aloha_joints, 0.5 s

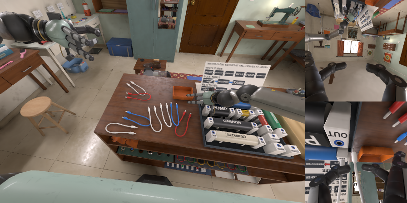R joints 82 60 -101 108 -36 -33 21, 649 -269 920, 67 10 -74, -18 98 -4, 24, tips 0 -22 129, 23 95 135, 0 20 131, -23 98 133. L joints 104 81 -88 105 -23 54 -3, 535 237 1312, 22 -96 -17, 97 23 -1, 42, tips 0 31 129, 23 -103 129, 0 -29 131, -23 -102 129. Torso joints 754. Base. Head 6 50. Camera 131 8 1475, 63 6 -77, 10 -100 0
[1.817, 1.422, -1.536, 1.840, -0.404, 0.943, -0.044, 0.34, 0.000, 0.031, 0.129, 0.023, -0.103, 0.129, 0.000, -0.029, 0.131, -0.023, -0.102, 0.129, 1.429, 1.046, -1.761, 1.887, -0.620, -0.572, 0.374, 0.19, 0.000, -0.022, 0.129, 0.023, 0.095, 0.135, 0.000, 0.020, 0.131, -0.023, 0.098, 0.133, 0.754, 0.000, 0.000, 0.000, 0.098, 0.881]

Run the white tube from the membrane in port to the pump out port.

[1.816, 1.422, -1.536, 1.840, -0.403, 0.943, -0.044, 0.34, 0.000, 0.031, 0.129, 0.023, -0.103, 0.129, 0.000, -0.029, 0.131, -0.023, -0.102, 0.129, 1.427, 1.035, -1.759, 1.872, -0.619, -0.566, 0.370, 0.17, 0.000, -0.020, 0.129, 0.023, 0.102, 0.129, 0.000, 0.018, 0.130, -0.023, 0.102, 0.129, 0.754, 0.000, 0.000, 0.000, 0.097, 0.881]
